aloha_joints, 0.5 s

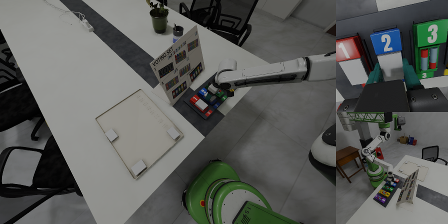R joints 97 79 -132 114 59 -58 30, 598 -309 52, 0 -1 -100, 1 -100 1, 45. Torso joints 509. Base. Head -42 65. Camera 487 154 657, 31 -28 -91, -67 -74 0
[1.685, 1.385, -2.309, 1.987, 1.024, -1.014, 0.523, 0.48, 0.509, 0.000, 0.000, 0.000, -0.733, 1.136]

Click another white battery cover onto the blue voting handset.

[1.680, 1.346, -2.306, 1.942, 1.030, -1.021, 0.491, 0.35, 0.509, 0.000, 0.000, 0.000, -0.733, 1.134]
